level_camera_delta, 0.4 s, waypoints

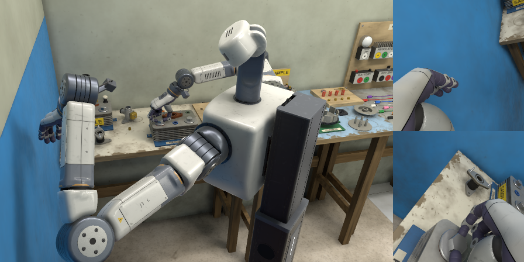R -135 794 1377, -4 100 -1, -96 -4 -26, 10, tips 18 29 107, 18 63 108, 7 45 63, -10 43 55, -22 42 50. L -321 540 806, 0 100 0, 79 0 -61, 96, tips 15 12 123, 21 -106 124, 4 -106 125, -13 -107 122, -28 -104 102. Base. Camera 879, 2 52 86, 100 -3 0

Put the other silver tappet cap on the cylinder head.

R500500500500500500507t499495501i500505500m500500500r499500500l500500500 B500500500
